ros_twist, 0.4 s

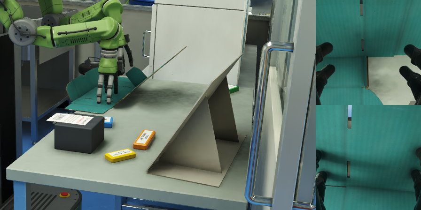R 397 -86 815, 1 -1 -100, -11 99 -1, 126, tips 18 -74 147, 18 74 146, -18 74 146, -18 -74 147. L 397 122 882, 22 4 -98, 4 100 5, 100, tips 18 58 146, 18 -58 147, -18 -60 146, -18 58 146. Base. Camera 933 -1877 1342, -18 94 -29, 98 20 6

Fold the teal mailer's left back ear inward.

right_twist: {linear: {x: 0.000, y: 0.000, z: 0.000}, angular: {x: 0.00, y: 0.00, z: 0.00}}
right_gripper: {position: 0.117}
right_thumb: {thumb_x: 0.000, thumb_y: -0.003, thumb_z: -0.002}
right_index: {index_x: 0.000, index_y: -0.002, index_z: 0.003}
right_middle: {middle_x: 0.000, middle_y: -0.003, middle_z: 0.003}
right_ring: {ring_x: 0.000, ring_y: 0.000, ring_z: 0.000}
left_twist: {linear: {x: -0.001, y: -0.002, z: 0.001}, angular: {x: 0.00, y: 0.00, z: 0.00}}
left_gripper: {position: 0.100}
left_thumb: {thumb_x: 0.000, thumb_y: 0.000, thumb_z: 0.000}
left_index: {index_x: 0.000, index_y: 0.000, index_z: 0.000}
left_middle: {middle_x: 0.000, middle_y: 0.000, middle_z: 0.000}
left_ring: {ring_x: 0.000, ring_y: 0.000, ring_z: 0.000}
cmd_vel: {linear: {x: 0.000, y: 0.000}, angular: {z: 0.000}}
